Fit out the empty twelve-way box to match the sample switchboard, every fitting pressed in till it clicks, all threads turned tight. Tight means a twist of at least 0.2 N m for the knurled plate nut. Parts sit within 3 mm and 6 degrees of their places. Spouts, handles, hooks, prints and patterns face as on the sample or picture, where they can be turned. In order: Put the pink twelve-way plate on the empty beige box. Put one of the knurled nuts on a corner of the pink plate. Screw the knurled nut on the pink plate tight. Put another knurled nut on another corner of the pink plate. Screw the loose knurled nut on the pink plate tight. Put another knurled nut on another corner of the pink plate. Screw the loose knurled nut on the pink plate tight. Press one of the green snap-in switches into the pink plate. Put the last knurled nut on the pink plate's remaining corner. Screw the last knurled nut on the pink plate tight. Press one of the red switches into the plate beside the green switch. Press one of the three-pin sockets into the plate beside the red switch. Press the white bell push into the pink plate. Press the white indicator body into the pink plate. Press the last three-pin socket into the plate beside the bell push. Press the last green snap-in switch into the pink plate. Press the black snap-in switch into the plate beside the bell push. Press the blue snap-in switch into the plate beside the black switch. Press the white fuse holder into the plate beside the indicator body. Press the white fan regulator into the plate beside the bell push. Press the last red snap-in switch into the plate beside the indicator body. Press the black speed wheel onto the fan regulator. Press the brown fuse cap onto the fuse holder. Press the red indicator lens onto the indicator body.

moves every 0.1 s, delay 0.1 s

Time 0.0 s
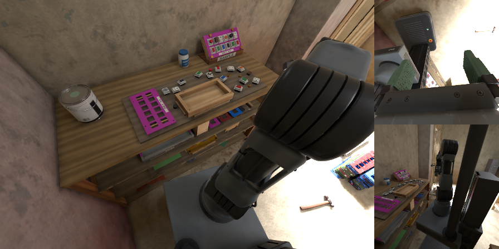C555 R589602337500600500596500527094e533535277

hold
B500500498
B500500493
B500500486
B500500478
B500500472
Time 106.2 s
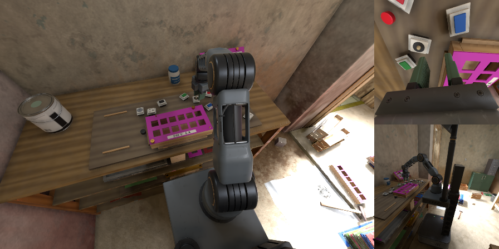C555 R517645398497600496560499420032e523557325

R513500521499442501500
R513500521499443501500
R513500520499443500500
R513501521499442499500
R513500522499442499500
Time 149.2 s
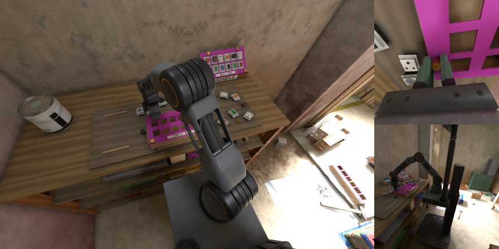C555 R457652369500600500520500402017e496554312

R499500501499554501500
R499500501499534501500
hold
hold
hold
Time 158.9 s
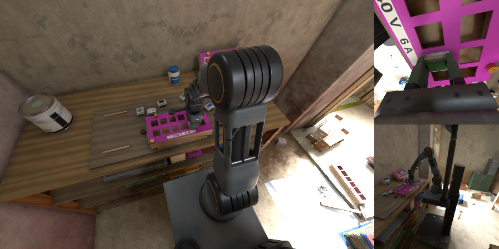C555 R506652356500600501474499597036e519540300

hold
R500511500
R500505500
R500501500
R500499500
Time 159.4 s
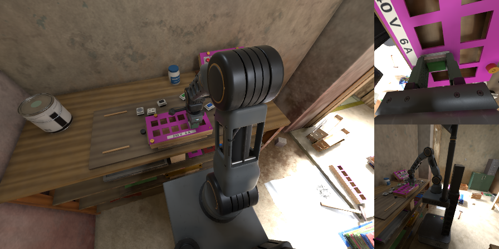C555 R506652355500600501474500597036e519540299

hold
R500498500
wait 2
R500499501500500500510
R500499501500500500506
R500499500
hold
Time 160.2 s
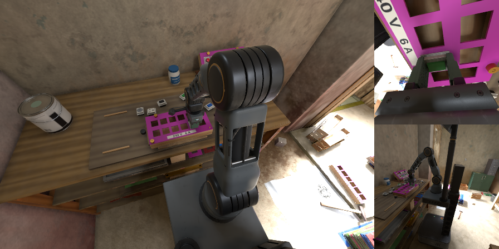C555 R506652355500600501474500597040e519540299

R501499500
R500495500
R500490500
R501486500
R505485501
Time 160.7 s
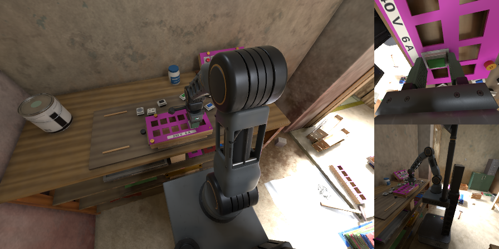C555 R506649355500600501474500597042e520539297

R516490503500499500500
R529495506500498500500
R545499509500497500500
R557500512500496500489
R563503513500495500500
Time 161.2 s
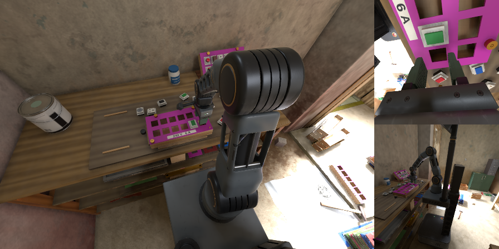C555 R518644357500600501472499596042e524538294

R564507513500495499500
R565514513500495499500
R565521514500495499500
R559525512500496499500
R550525510500496499500
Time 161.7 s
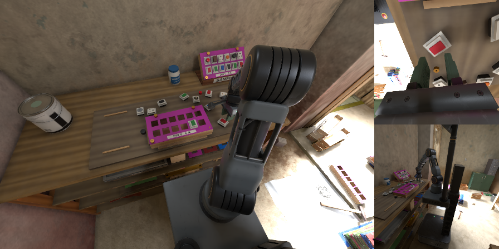C555 R553650363500600500463500593031e536543304

R535520507
R520515504
R508509502501499499500
R503505501
R500502500
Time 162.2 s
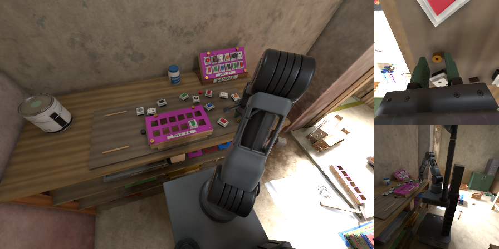C555 R569659366500600500459500591031e545549312

hold
hold
hold
R500503500500505500500
R500507500500510500500
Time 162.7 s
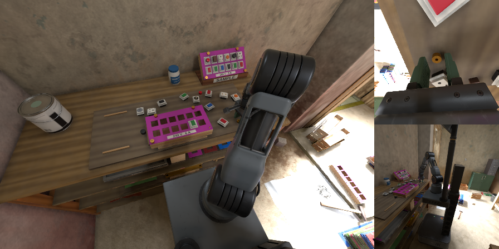C555 R569660366501600501459500591031e545549312

R500509500500509500500
R500509501500506500500
R500507500
R500505500500501500469
hold
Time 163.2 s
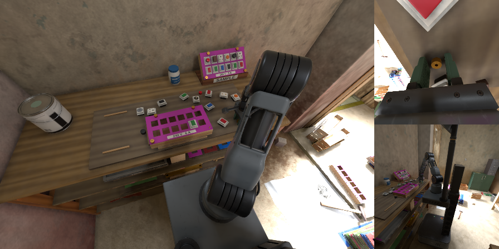C555 R569664366501600501471500596031e546551315

hold
hold
hold
hold
hold
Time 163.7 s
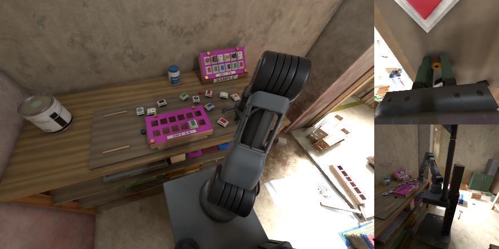C555 R569665366501600501471500596018e546552315

hold
R500499500
R499494500
R497487499500498500500
R488479495500491500500
R478472490500483500500
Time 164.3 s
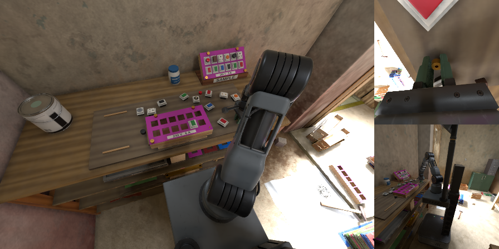C555 R569662366501600501470499595017e545550313

R464468485500474500500
R453468480499467501500
R448472478499463501500
R447478477500461500500
R448488478500463500500
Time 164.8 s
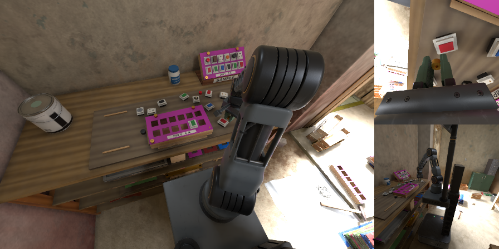C555 R549646358501600501427500569017e533539297

R453496480499466501500
R466503485499475501500
R478507490500484501500
R489507496500492501500
R497505499
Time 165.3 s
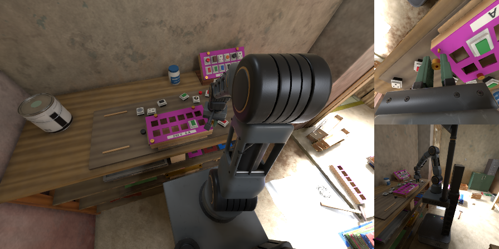C555 R527644349500600501402500522017e527536288

R500502500
hold
hold
hold
R500504500
R500508499
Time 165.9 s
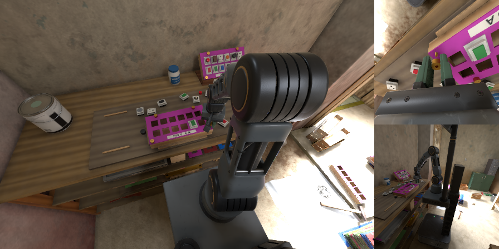C555 R526645349499600501402499520017e527536288

R500509499
R500507499
R500507500
R500507500
R500507500
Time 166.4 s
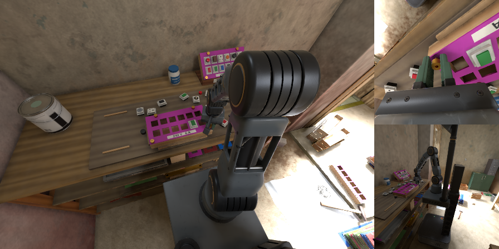C555 R526650349499600501402499520017e527537291

R500506500
R500504500
hold
hold
R500502500500523500500
R500502500500547500500
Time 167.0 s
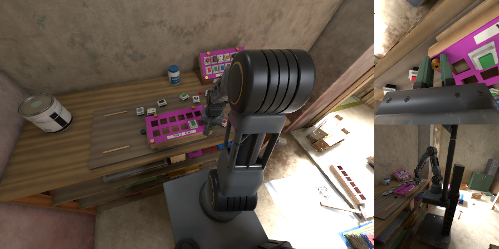C555 R526652349500600501402500520017e527538293

R500502500500556500500
R500502501500556500500
R500502501499556500500
R500502501500556500500
R500502501500556500500
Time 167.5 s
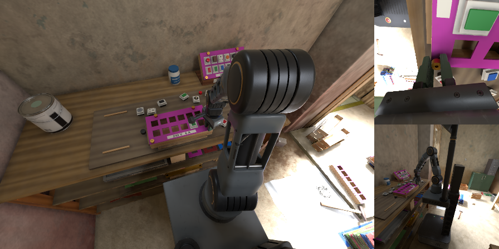C555 R526652349501600501461500592017e526538294

R500502501500556501500
R500502501500556501500
R500502501500556501500
R500501501500556501500
R500501501500557501500
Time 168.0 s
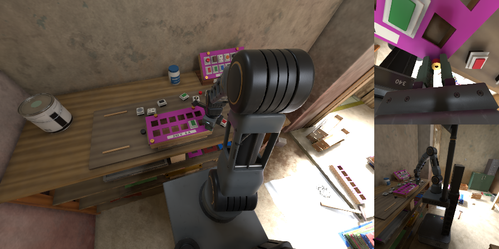C555 R526652349501600500560499580017e526538294

R500501501500557501500
R500501501500556501500
R500501501500556501500
R500501501500557501500
R501501501500557501500
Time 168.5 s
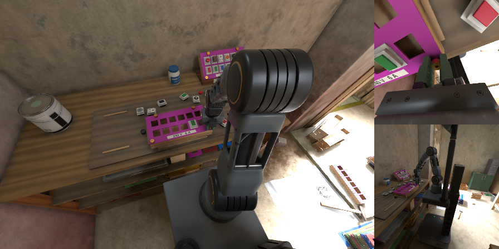C555 R526652349501600499599499488017e526538294

R501501501500557501500
R500501500500556500500
R500501500500556500500
R500501500500557501500
R500501500500556500500
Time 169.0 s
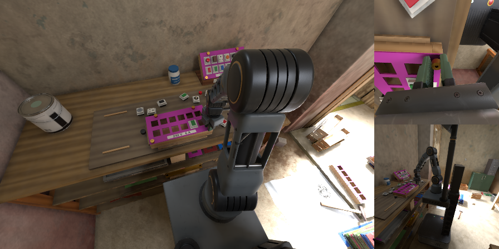C555 R526652349500600499538499408017e526538294

R500501500500556500500
R500501500500557500500
R500501500500556500500
R500501500500556500500
R500501500500557500500
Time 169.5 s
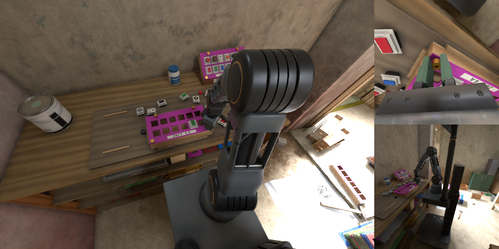C555 R526652349499600500439500421017e527538294

R500501500500553500500
R500501500500533500500
R500501500500512500500
hold
hold
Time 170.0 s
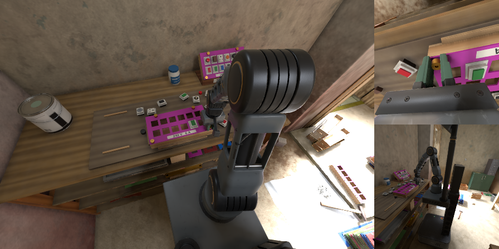C555 R526652349500600500402500480017e527538294

R500501500500500500510
R500501500500500500507
hold
hold
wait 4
R500500500500487500500
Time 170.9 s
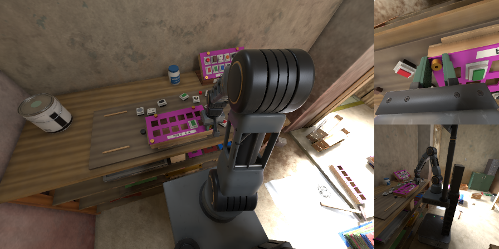C555 R526652349500600500402500480024e527538294

R500500500500464500500
R500499500500448500500
R500499500500443500500
R500500501500443500500
R500500501500443500500
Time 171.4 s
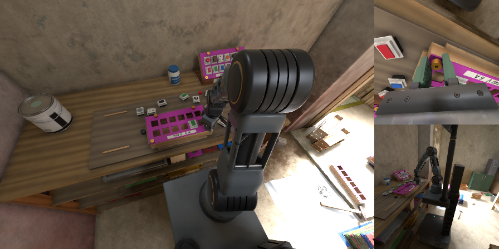C555 R526652349500600500445500417024e527538294

R500500500500442500500
R500500499500442500500
R500500500500443500500
R500500500500442501500
R500500500500442501500
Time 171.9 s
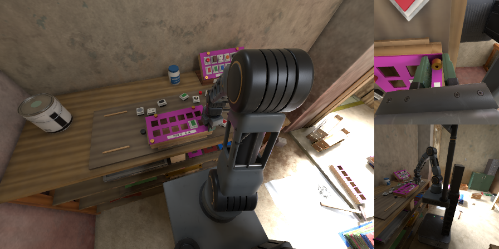C555 R526652349500600499548499412024e527538294

R500500500500442500500
R500500500500443500500
R500500500500442500500
R501500500501442500500
R500500500501442500500
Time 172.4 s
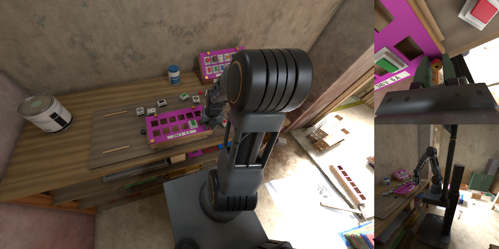C555 R526652349500600499600500503024e526538294

R500500500500443500500
R500500500500442500500
R500500500500442500500
R500500500500443500500
R500500500500443500500
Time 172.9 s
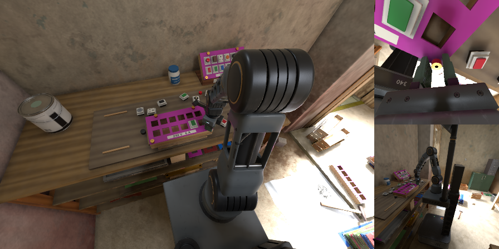C555 R526652349500600500544500590024e526538294

R500500500501442500500
R500500500501442500500
R500500500500442500500
R500500501500456500476
R500500501500479500500
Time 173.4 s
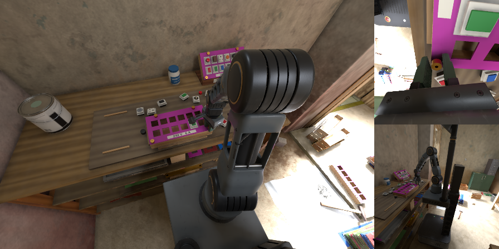C555 R526652349500600500442500582024e527538294

hold
hold
hold
hold
R500500500500513500500
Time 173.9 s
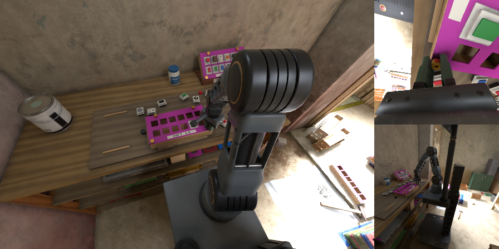C555 R526652349500600500434500575017e527538294

R500500500500536500500
R500500500500552500500
R500500500500557500500
R500500500500558500500
R500500500500558500500
